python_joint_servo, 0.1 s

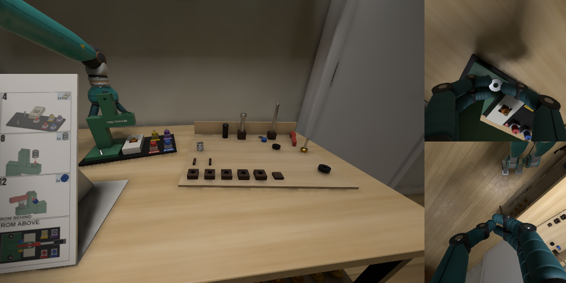R joints 98 91 -54 126 118 -102 -28, 331 -272 336, 0 1 -100, 0 100 1, 0, tips 0 -7 145, 12 3 146, -12 3 146. L joints 61 95 -80 59 -65 68 -31, 367 690 77, -3 0 -100, 100 -9 -3, 13, tips 0 17 131, 12 -13 131, -12 -12 130. Torso joints 467. Base. Head 37 26. Camera 180 55 268, 72 54 -44, 60 -80 0
right.servo_j([1.708, 1.596, -0.939, 2.192, 2.064, -1.772, -0.488])
right.gripper.move(0.000)
right.move_thumb(0.000, -0.007, 0.145)
right.move_index(0.012, 0.003, 0.146)
right.move_middle(-0.012, 0.003, 0.146)
left.servo_j([1.062, 1.649, -1.391, 1.031, -1.126, 1.193, -0.538])
left.gripper.move(0.013)
left.move_thumb(0.000, 0.017, 0.131)
left.move_index(0.012, -0.013, 0.131)
left.move_middle(-0.012, -0.012, 0.130)
torso.move(0.467)
base.move(0.000, 0.000, 0.000)
head.move(0.644, 0.454)

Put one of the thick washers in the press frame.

right.servo_j([1.708, 1.594, -0.940, 2.192, 2.063, -1.772, -0.488])
right.move_thumb(0.000, -0.006, 0.145)
right.move_index(0.012, 0.002, 0.146)
right.move_middle(-0.012, 0.002, 0.146)
left.servo_j([1.015, 1.696, -1.400, 1.136, -1.112, 1.125, -0.504])
left.gripper.move(0.000)
left.move_thumb(0.000, 0.007, 0.125)
left.move_index(0.012, -0.005, 0.127)
left.move_middle(-0.012, -0.005, 0.126)
